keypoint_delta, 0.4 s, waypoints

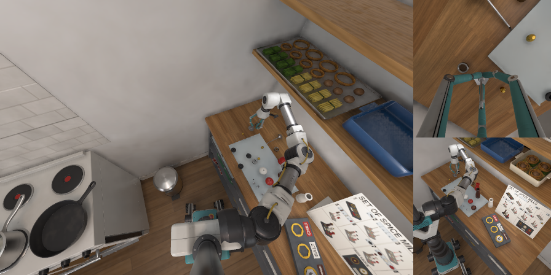R 372 954 622, 0 100 0, -81 0 -58, 14, tips 0 -7 200, 6 4 199, -24 13 199. Base. Camera 1011, 0 88 48, 100 1 0

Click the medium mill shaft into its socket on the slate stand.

R490500504496500497504500503t500502500i499499499m500500500 B500500500
